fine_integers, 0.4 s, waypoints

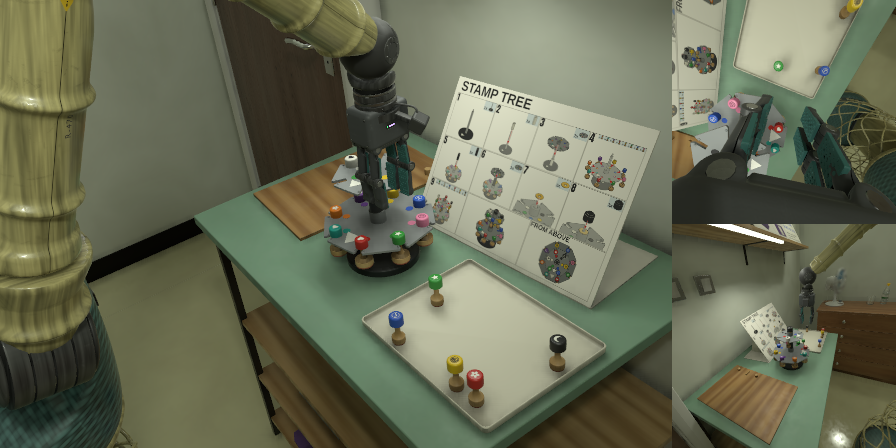R 622 -293 232, 0 0 -100, -100 9 0, 40. Base. Camera -14 -983 779, 51 67 -54, 73 -67 -15
62153,-29299,23244,-21191,23184,-87,4012,0,0,0

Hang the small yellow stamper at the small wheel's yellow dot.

56176,-41375,16728,-21183,23187,-80,4012,-1,8,0
